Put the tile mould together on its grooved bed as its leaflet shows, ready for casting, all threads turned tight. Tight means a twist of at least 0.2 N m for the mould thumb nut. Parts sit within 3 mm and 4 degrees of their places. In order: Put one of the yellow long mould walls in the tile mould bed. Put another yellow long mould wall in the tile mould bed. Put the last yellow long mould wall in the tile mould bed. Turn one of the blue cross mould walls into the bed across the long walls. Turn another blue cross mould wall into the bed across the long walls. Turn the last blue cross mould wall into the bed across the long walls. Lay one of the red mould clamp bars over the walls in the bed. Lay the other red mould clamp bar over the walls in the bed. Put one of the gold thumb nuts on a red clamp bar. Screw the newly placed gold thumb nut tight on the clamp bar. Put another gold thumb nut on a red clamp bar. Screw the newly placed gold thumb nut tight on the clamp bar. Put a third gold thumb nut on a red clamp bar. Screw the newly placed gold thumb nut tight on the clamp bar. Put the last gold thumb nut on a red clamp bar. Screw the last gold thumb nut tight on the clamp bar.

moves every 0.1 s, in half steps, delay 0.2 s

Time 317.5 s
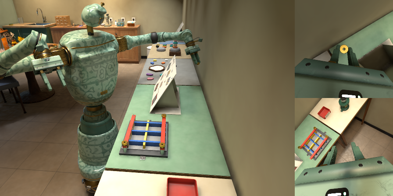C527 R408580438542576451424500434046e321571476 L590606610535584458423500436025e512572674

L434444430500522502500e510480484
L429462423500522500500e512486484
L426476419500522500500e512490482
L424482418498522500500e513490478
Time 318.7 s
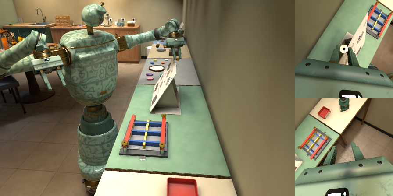C527 R408580438542576451424500434046e321570476 L544586561511584447402501480025e520563658

L423510422498522500500
L423512422498524500500
L423510422498524502500
L424508420500522502500
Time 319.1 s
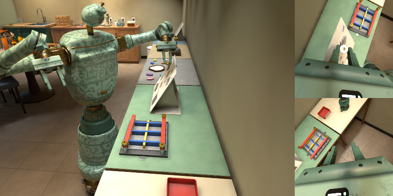C527 R408580438542576451424500435046e321571476 L527588543502584446400501497025e524560645

L425504422500520500500
L423502422498522500500
L425502422498522500500
L425506422498520500500
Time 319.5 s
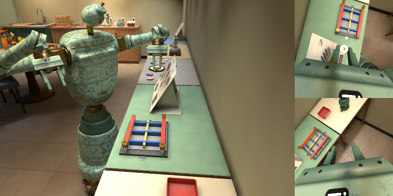C527 R408580438542576451424500435046e321571476 L510590526493584447401500514025e525559627

L425510424498520500500
L425518425498520500500
L429532427498520500500
L439552436498520498500
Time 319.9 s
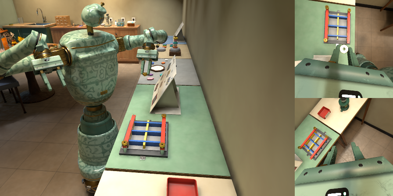C527 R408580438542576451424500435046e321571476 L493592508484584448404500530025e522559608

L448572447498518500500
L465588466498518500500
L484600484500518500500
L495608495500516500500
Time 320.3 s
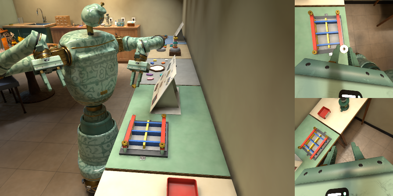C527 R408580438542576451424500435046e321571476 L480605495476584451410500543025e517565591

L498606500498516500500
L500598502498514498500
L500588502500512498500
L498566502500508500500
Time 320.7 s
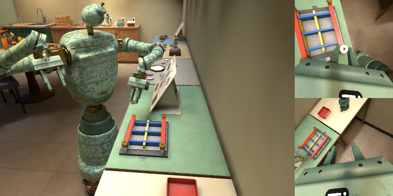C527 R408580438542576451424500434046e321571476 L478628494470584454416500555025e515579588

L498542502500504500500
L500520502
L500506502
hold
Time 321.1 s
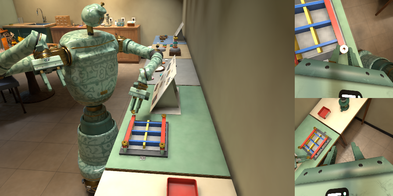C527 R408580438542576451424500434046e321571476 L478641494468584456419500559025e514587588

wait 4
L498500502
L497502505500500502500
L497504505
L498506502
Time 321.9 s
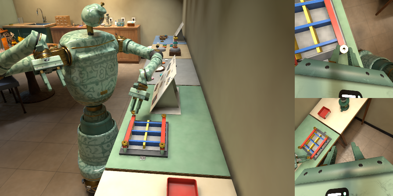C527 R408580438542576451424500434046e321571476 L478642494468584456419500559025e514588588

L500508502
L500510502
L500510500
L500510500
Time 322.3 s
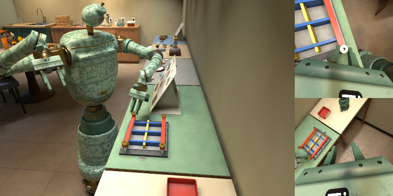C527 R408580438542576451424500434046e321571476 L478644495467584456419500559025e514589588

L500510502
L500514502
L500500500500500500500
L500500500502500500500
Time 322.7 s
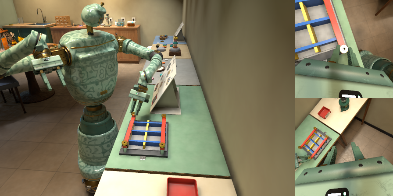C527 R408580438542576451424500434046e321571476 L478645495467583455419500559025e514590588

hold
hold
hold
hold
hold
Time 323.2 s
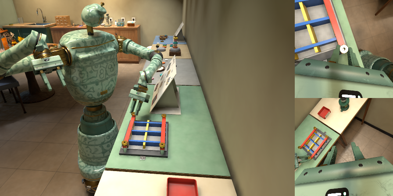C527 R408580438542576451424500434046e321571476 L478645495467584456419500559025e514590588

L500498502
L500494502
hold
L500498502
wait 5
L500498502500500500511
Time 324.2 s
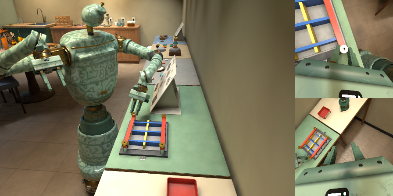C527 R408580438542576451424500434046e321571476 L478645495467584456419500559025e514590588

hold
L498496502502500498500
L498498500511500492500
L498500500520500487500
L498500500524500483500
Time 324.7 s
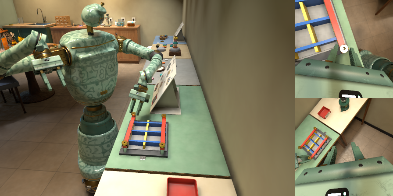C527 R408580438542576451424500434046e321571476 L478644495468584456419500559036e514589588

L500500500524500481500
L500500502524500481500
L500500502524500483500
L500502502526500482500
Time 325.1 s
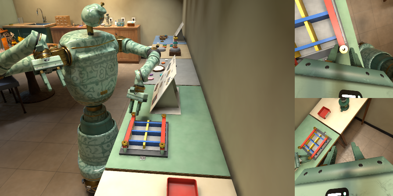C527 R408580438542576451424500434046e321571476 L478645495478593471419499559036e509582579

L498502500524500483500
L498502500524500481500
L500502502524500483500
L500500502514500488500
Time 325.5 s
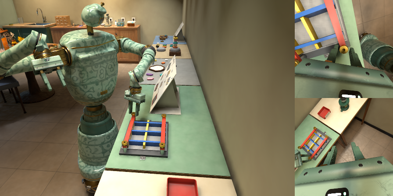C527 R408580438542576451424500435046e321571476 L478645495491599489419499559036e500576570

L498500500503500495500
hold
L500500502
L500500502500504500483
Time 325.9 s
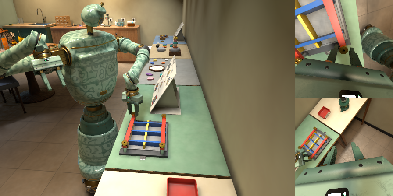C527 R408580438542576451424500434046e321571476 L478646495500600500419499559036e492574564

L500500500500522500500
L498498502500546500500
L498498502500572500500
L498498502500590500493
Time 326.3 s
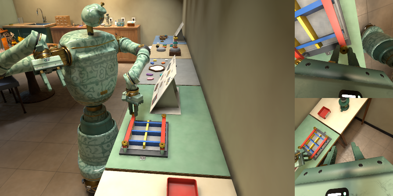C527 R408580438542576451424500434046e321571476 L478646495500600500423500564025e492574564

L498498502500596500504
L498498502500596500500
L498498502500598500500
L498498502500598500500
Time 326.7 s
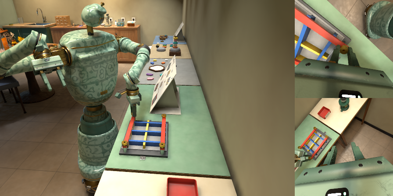C527 R408580438542576451424500434046e321571476 L478646495500600500476500597025e492573564

L498498502500598500500
L498498502500594500500
L498498502500580500500
L498498502500556500510
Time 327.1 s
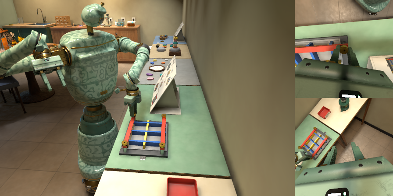C527 R408580438542576451424500434046e321571476 L478646495499600500549500587025e492572564

L498498502500516500500
L498498502500474500500
L500498500500434500500
L500500500500408500500
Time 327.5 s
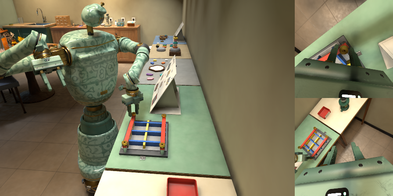C527 R408580438542576451424500434046e321571476 L478646495499600500579500561035e491572563

L500500500500398500500
L500498502500396500500
L500498502500396500500
L500500500500396500500
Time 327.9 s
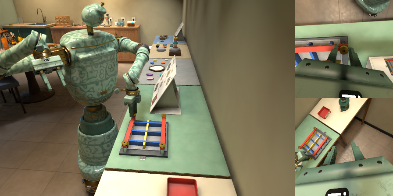C527 R408580438542576451424500434046e321571476 L478646495499600500529500596035e491572563

L500500500500396500500e502512500
L498500502500396500500
L500500502500396500500
L500498500500396500500
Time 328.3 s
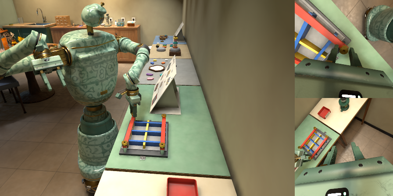C527 R408580438542576451424500434046e321571476 L478646495499600500451499587035e492574564

L498498500500396498500
L498500502500396498500
L498500502500396500500
L500498500500396500500
